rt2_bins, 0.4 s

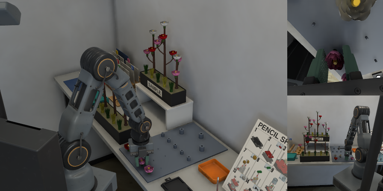R 327 -142 832, 0 0 -100, 55 -84 0, 29. Camera -777 -683 1816, 79 37 -48, 41 -91 -3

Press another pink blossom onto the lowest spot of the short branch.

0 135 135 155 128 128 128 186
